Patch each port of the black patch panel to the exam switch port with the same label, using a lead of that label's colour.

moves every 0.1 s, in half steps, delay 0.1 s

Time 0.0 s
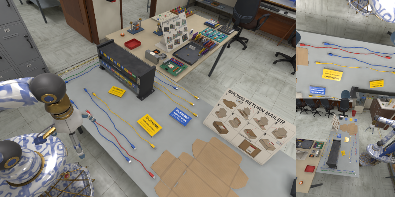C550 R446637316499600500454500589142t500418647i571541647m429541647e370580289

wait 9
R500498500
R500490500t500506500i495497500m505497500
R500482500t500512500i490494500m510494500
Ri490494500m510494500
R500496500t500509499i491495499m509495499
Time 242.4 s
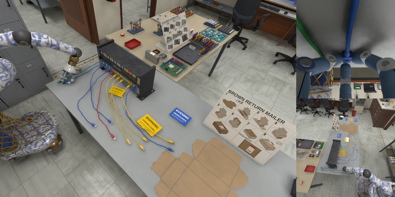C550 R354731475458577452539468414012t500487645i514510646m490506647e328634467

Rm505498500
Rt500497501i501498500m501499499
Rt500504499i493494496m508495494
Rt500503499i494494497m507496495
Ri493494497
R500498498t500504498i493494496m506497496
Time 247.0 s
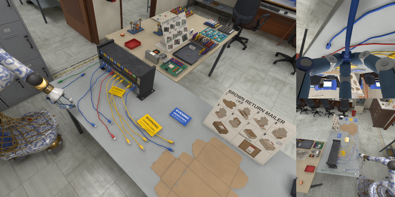C550 R398710405564577493547469583006t500488644i512508645m495502645e307597412

R546480612501454496500t501515491
R533474620501454494500t501515491
R524478625501456494500t501515491
R521484629501458494500t501515492
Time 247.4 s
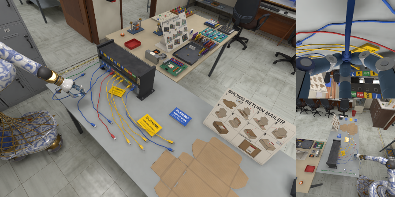C550 R407706430564575515516468593005t500488644i512508645m495502645e310600411

R521490629503460494500t501514492i483484487m510493493
R522496627503460496500t501512493i486486489m507495495
R520498624503462496500t501514492i484485488m509493494
R520498626503462496500t501515491i483484487m510493493
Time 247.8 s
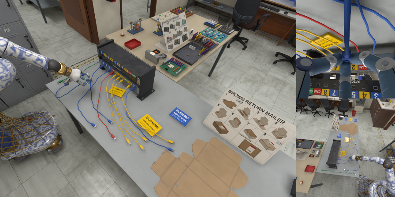C550 R411704458559573534486468594006t500487644i512508645m495502645e314606414

R522502623503464496500t501516491e537546534
R528510613503468496500t501516491e538552542
R530522595503478496500t501515491e538560542
R537534576500488498500t501515491m509493493
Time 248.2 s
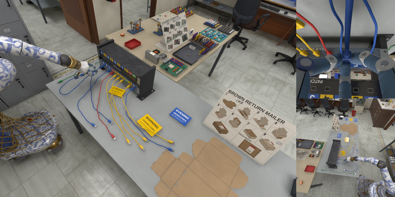C550 R416706484550572549463467587005t500488644i512508645m495502645e322615421

R538538558500494498500t501515491
R536534546t501515492m509494494
R528522530t501515492
R518512517t502515492
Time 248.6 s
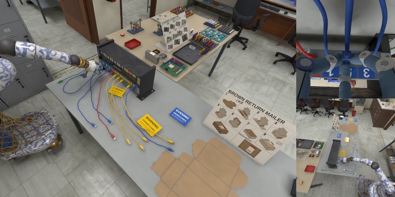C550 R424713496548571551458467585005t500488644i512508645m495502645e329628432

R509504507t501513493i486485489m505496496
R504500503t501511494i489487491m503498498
R502498500t501511494
Rt501511494i489486492
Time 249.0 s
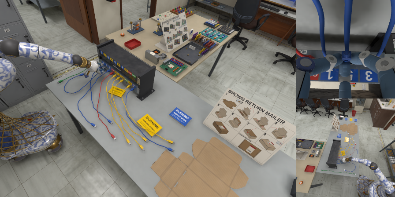C550 R426714498549571551459467585006t500487644i512508645m495502645e330632435

Rt501511494
R500500502
R503498507502500500500
R506498515504500501500
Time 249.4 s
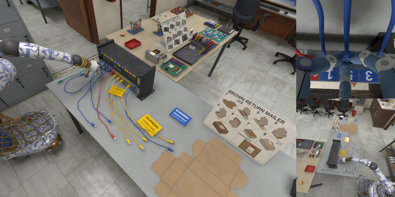C550 R426714498549571551459467585006t500487644i513508645m495502645e330632435

R509500522506498501500
R511500522506498501500
R511498520
R510500516
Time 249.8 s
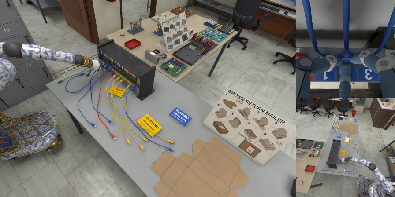C550 R428714503548569554458464583006t500487644i513508645m495502645e331636437

R507500509
hold
R502498502t501513493i486485489m504496497
Rt501514492i484484487m506495496
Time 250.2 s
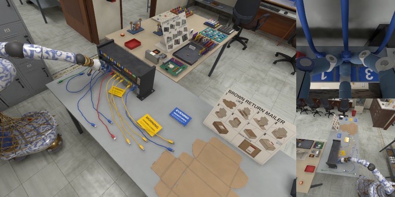C550 R429714504548569554458464583006t500487644i513508645m495502645e332637439

R502500502t501516491i482483486m508494495
Rt501516491
Rt501515492
Rt501514492
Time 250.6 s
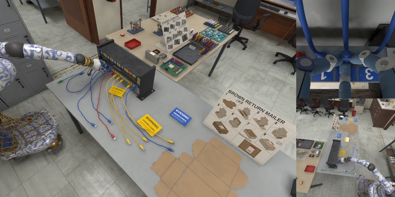C550 R429714504548569554458464583005t500487644i513508645m495502645e332637440

Rt501514492
Rt501515491m507495495
Rt502515491
Rt502515492
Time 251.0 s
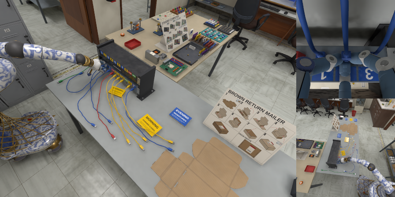C550 R429714504548569554458464583005t500487644i513508645m495501645e332637440

Rt502515492
Rt502515492m506495496
Rt502515492
Rt502515491i482483486
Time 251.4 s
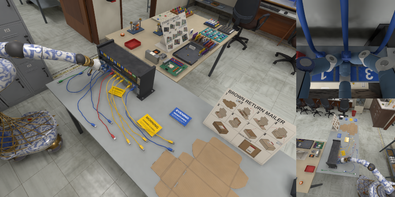C550 R429714504548569554458464583005t500487644i513508645m495501645e332637440

R503500505t502515491
R505500507t502515491
R507502507t502515491i483483486
Rt502515491m505496496
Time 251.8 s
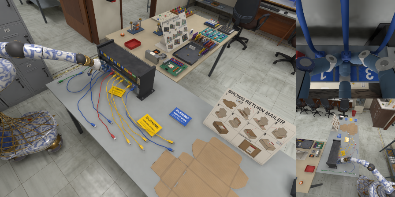C550 R430714505548569554458464583005t500487644i513508645m495501645e332638440

R503500505t502515492i483484487
Rt502515492m505496497
Rt502515492
Rt502515492i483483487
Rt501511494i487489491m503497497
R502502502t500503498i496496498m501499499
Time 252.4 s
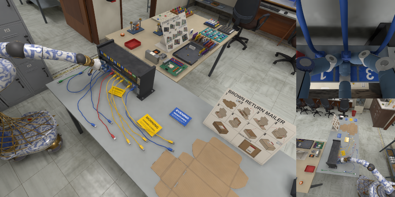C550 R430714505548569554458464583005t500487644i513507645m496501645e332638441

R498502498t500499500i500501500m499500500
R498500498t500499500i501501500m499501500
R497500495t500499500i502501500m498501500
R491500491
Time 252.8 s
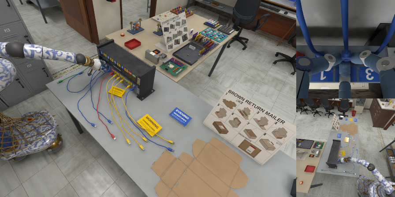C550 R430714505548569554458464583008t500485645i514509646m495502645e332638440

R486500486
R484502485
R486502488
R491502493i499499500
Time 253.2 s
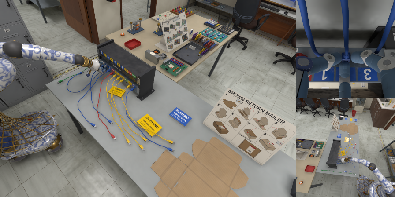C550 R427714502548569554458464583011t500485645i515509645m493503645e331635437

Rt500501500i498499500
R500500500t500502500i498498500
hold
Rt500498502i500499501m499503501
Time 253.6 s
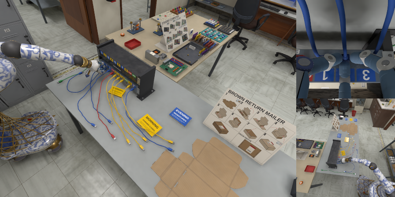C550 R426714502548569554458464583009t500486644i514508645m492503645e331635435

Rt500500502i498499501
Rt500501502
Rt500503501i496498501m499501501
Rt500505500i496498500
Rt500500499i496497500
Rt500502499i498499499m502499499
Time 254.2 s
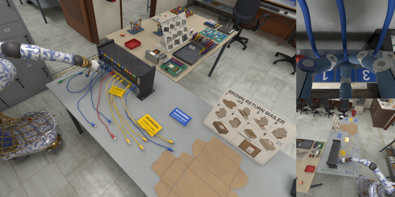C550 R426715501548569554458464583008t500487647i511506647m491506647e331635435

Rt500506497i492495495m507495496
hold
R503500505i493496496
R507500509i494497497m505497497
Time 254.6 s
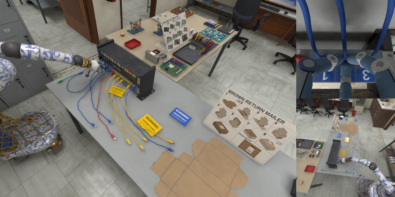C550 R426714501548569554458464583004t500488646i509505646m493504646e331635435

R510500514
R512502518m503498498
R511502520
R511504520m502499500
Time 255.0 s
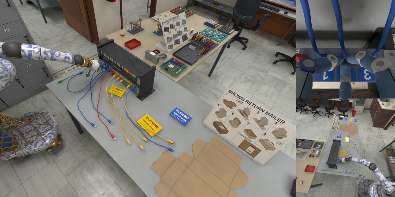C550 R427714502548569554458464583003t500488647i511504646m495503644e331636437

Rm503499499
R510504516502500500500
hold
hold
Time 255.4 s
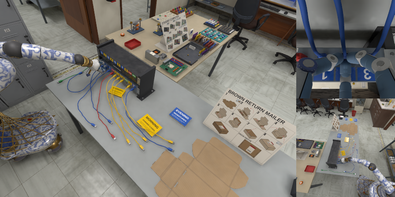C550 R427714503547570554459463583004t500487647i511504646m495503644e331636438

R504504511t500504498i494499498m502499499
R499504506t500501500i498500500m501500500
R489500494t500499500i501500500m499500500
R479496481t500498500i502501500m499501500
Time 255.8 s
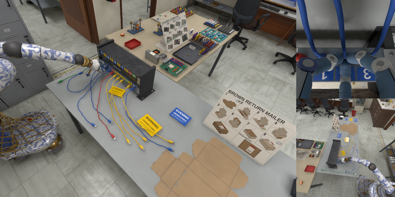C550 R427714503547570554459463583004t500487647i511504646m495502644e331635437

R469486467500500500500t500498500i503501500m498501500
R462472458t500497500i504502500m495503500
R456460457t500495500i505504500m491505501
R451454462498500502500t500496500m491505502
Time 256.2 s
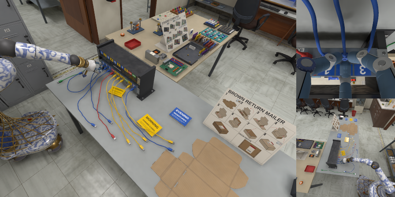C550 R421711497548569554459463583008t500485647i513505646m493503644e328628429

R443462488m493504502
R435472519497502504500i501502501
R429488556m498502501
R423502586497500504500
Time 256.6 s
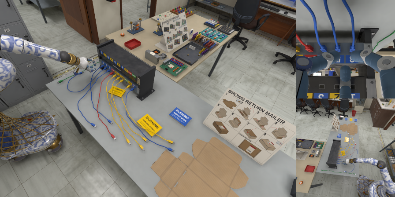C550 R409703494548570552460464584020t500481647i517508646m485508646e322613424

R421508597
R420508601498502502500
R425510594498502502500
R435508583498502502500
